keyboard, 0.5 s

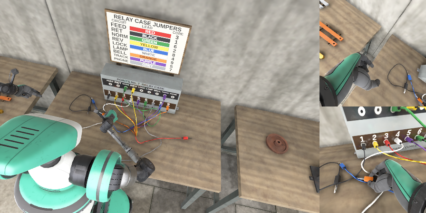R -245 1189 772, -51 77 39, 60 0 80, 1, tips 15 35 124, 19 59 126, 7 44 67, -10 40 60, -21 40 54. L -634 1033 795, 73 67 10, 54 -48 -69, 27, tips 15 -17 125, 16 -76 125, 6 -43 74, -10 -40 66, -21 -39 60. Base. Camera 2055, 8 80 59, 99 -11 0

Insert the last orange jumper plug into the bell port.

R> r22 s2 x1 thumb 2 14 -9 index 2 -14 -10 middle 0 1 -2 ring -1 2 -2 little -1 2 -3
